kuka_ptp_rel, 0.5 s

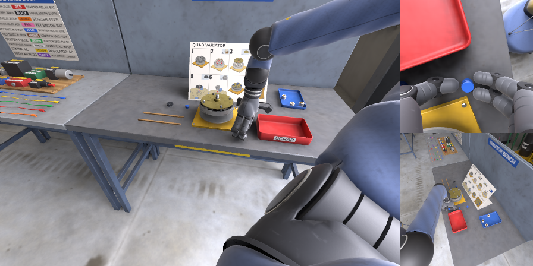R joints 14 120 -26 131 -62 18 21, 422 -598 2, 0 6 -100, -23 97 6, 23, tips 0 -24 157, 15 21 160, -15 23 160. Torso joints 536. Base. Head -43 39. Camera 115 -66 483, 57 -53 -63, -68 -73 0

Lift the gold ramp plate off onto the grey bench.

PTP_REL {A1 0.74, A2 3.12, A3 3.02, A4 -0.61, A5 -1.03, A6 4.91, A7 0.05}
GRIP(34.9)
SET_thumb({thumb_x 0.0, thumb_y 2.4, thumb_z -0.7})
SET_index({index_x 0.0, index_y -3.3, index_z 0.1})
SET_middle({middle_x 0.0, middle_y -1.1, middle_z 0.1})
